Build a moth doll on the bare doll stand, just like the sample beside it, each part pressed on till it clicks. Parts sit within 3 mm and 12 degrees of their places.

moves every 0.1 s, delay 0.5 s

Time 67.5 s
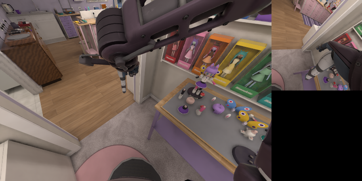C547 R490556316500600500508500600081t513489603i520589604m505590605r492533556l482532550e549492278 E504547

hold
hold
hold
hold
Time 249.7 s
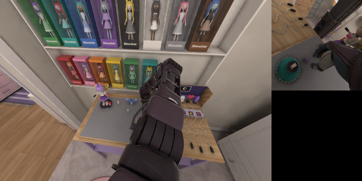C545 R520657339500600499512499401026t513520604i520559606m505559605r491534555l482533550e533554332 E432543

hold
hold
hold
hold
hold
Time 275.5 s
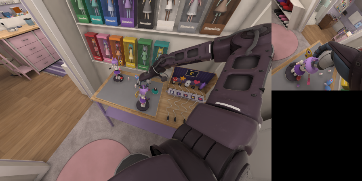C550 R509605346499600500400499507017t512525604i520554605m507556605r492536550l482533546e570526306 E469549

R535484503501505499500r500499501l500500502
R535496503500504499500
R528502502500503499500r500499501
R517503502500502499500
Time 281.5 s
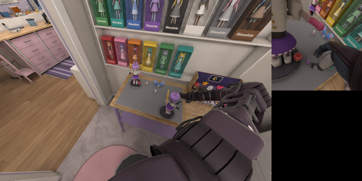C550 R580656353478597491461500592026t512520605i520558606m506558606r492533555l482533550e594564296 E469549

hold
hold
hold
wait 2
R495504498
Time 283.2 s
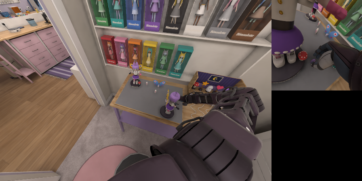C550 R577663352478597491461500592019t513524604i520556605m505556605r491533555l482533550e593571295 E469549

hold
Rt500505500i500494500m500495500
Rt500504500m500496500
Rt500501499i500498499m500499499
Rt500505498i499497498m500497498r500500499l500500499
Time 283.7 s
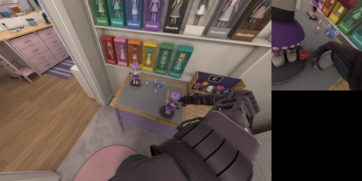C550 R577665352478597491461500592017t513524604i520554606m505554605r492534556l483533550e593572295 E469549

Rt501509497i499496498m500496498r500500497l500500498
hold
Rt500507498r500500497l500500498
Rl500500498
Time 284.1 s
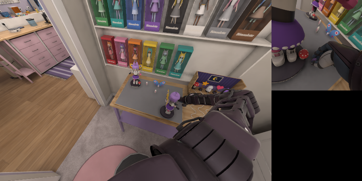C550 R577665352478597491461500592008t513528605i520548605m505549606r492534556l483533550e593572295 E469549

Rm499496498r500500498
Rr500500498l501500498
R501493500
R504480501r500500498l500500498
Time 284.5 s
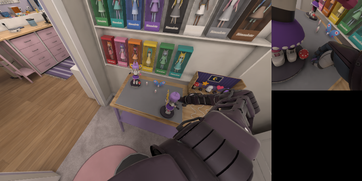C550 R577665352478597491461500592005t513530604i519547604m506549605r492534553l482533548e593572295 E469549

R511466502
R519457504500499500500
R526453506500497500500r499501499l500501499
R530454506
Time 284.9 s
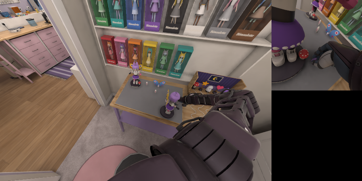C550 R577664352478597491461500592005t513530604i519546604m505549605r492534550l483533545e593571295 E469549

R529454503500498500500t499508497i500496499m500495498r500501499
R525451498500498500500t499509497r500501499l500501499
R517449491500497500500t500510497i499495499m500494498
R509448484500497500500r500501499
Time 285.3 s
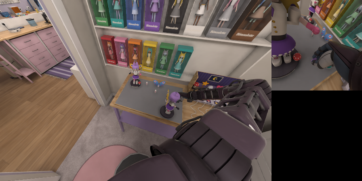C550 R584648354478597490459500591005t513530604i519546604m505549605r492534549l482533544e595557297 E469549

R503449479499497500500t500510497m500493497r500501499
R498450475t500511497i499495498m500492497
R493452472499498500500
R489453471500497501500
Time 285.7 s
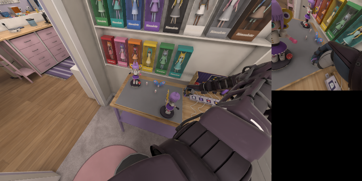C550 R594629353478597490456500590004t513531604i520545605m505549605r492535548l482535543e593541298 E469549

R488459473
R489467477500498500500
R492479484
hold
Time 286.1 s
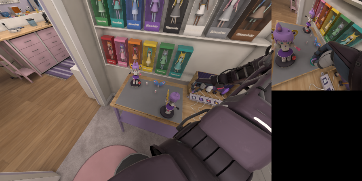C550 R595609344479597489454500589004t513530604i520545605m505548606r492536547l482535543e589520293 E469549

R498499499t500509497i499497499m500494497
Rt500507498
hold
Rm500495497
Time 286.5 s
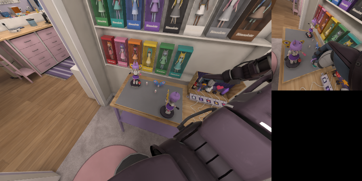C549 R591595335479597489452500588004t513530604i520545605m505548606r492536547l482535543e584507285 E469549

hold
R498501499
hold
hold
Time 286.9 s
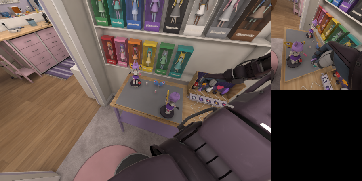C550 R591594335479597489451500587004t512530604i519545605m505548606r492536547l482535543e584506285 E469549

hold
B503503500
B513511500
B525522500
R493500502 B534530500
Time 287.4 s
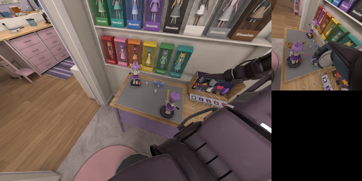C549 R591594335479597488451500587004t512530604i519545605m505549605r492536547l482535543e584506285 E469549

B536532500
B531528500
B521519500
R506502498500500501500
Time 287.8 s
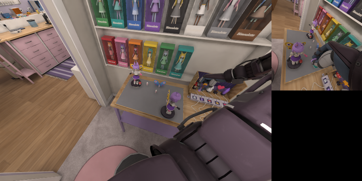C549 R590595335478597489451499587004t512530604i519545605m505549605r492536547l482535543e581506286 E469549

hold
hold
hold
hold
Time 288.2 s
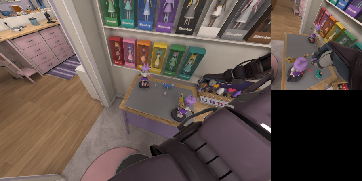C550 R592594335480597488451500587004t512530604i519545605m505549605r492536547l482535543e587506284 E469549

hold
hold
hold
hold
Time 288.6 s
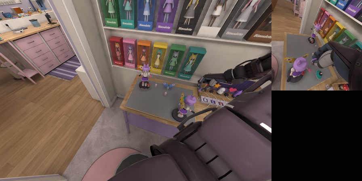C549 R590594335478597488451500587004t512530604i519545605m505549605r492536547l482535543e583506286 E469549

R499501499
hold
R498502500
R498509500
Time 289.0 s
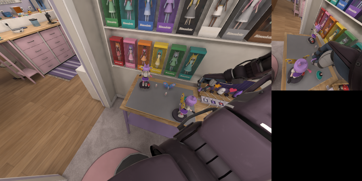C549 R591594335479597488451500587004t512530604i519545605m505549605r492536547l482535543e584506285 E469549

R498514499500500499500
R498511499
hold
hold
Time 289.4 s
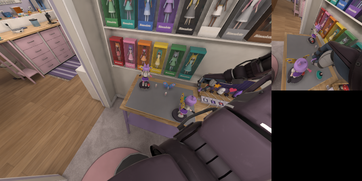C549 R591594335479597488451500587004t512530604i519545605m505549605r492536547l482535543e584506285 E469549

hold
R499501500
hold
hold
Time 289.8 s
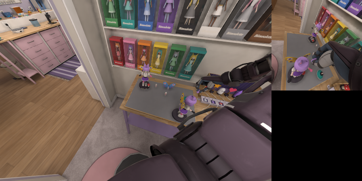C550 R590598334479597488451500587004t512530604i519545605m505549605r492536547l482535543e585508285 E469549

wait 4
R494504498501500500500
R490507497502501499500
R489509496502502499500
R490509496
R492509497501501499500
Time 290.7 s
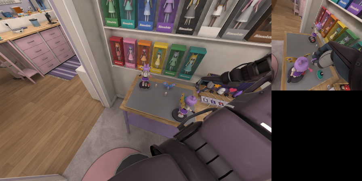C549 R590598335479597488451500587004t512530604i519545605m505549605r492536547l482535543e585508286 E469549

R493509498501501499500
R496508499
R497506499
R499504500
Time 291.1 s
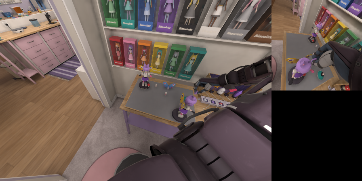C549 R587601334480598491453499588004t512530604i519545605m505549605r492536547l482535543e586508284 E469549

hold
hold
hold
hold
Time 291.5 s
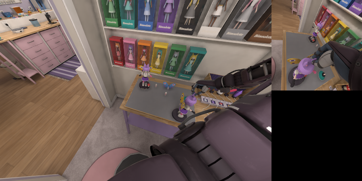C549 R585604333481598492454498589004t512530604i519545605m505549605r492536547l482535543e588510283 E469549

hold
R499503499
R498505499
R498505500
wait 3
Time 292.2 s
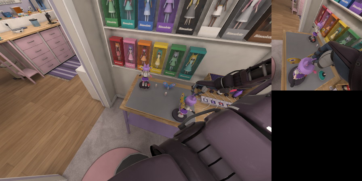C549 R586604333481598492454498589004t512530604i519545605m505549605r492536547l482535543e588510283 E469549

R499504500t500510497
R499506500t500510496i499496498m500494498
R499508500500501501500
R498507500
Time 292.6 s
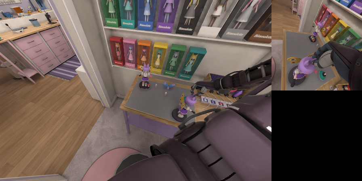C549 R585605333481598492454498589004t512530604i519545605m505549605r492536547l482535543e588511283 E469549

R498507500500500500500t501515495i499494498m499492497
Rt502519492i499492497m499490495
Rt502522491i498491496m499489494
Rt502521491m500488494
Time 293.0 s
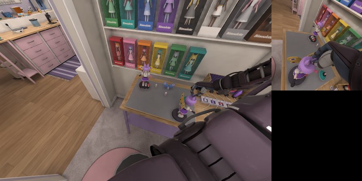C549 R586606333480598492454498589004t512530604i519545604m505549605r492536547l482535543e589512284 E469549

hold
hold
R498507499t502525488i498489495m498486493
R498509499t502526488
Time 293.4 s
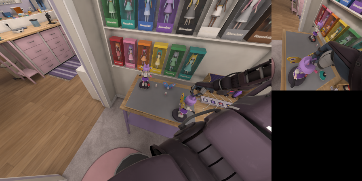C549 R586607334480598492454498589003t512531604i520544604m505549605r492536547l482535543e590512284 E469549

hold
Rt504525488i497494497m501484491
Rt505522489i498496498
Rt505524488m500484492
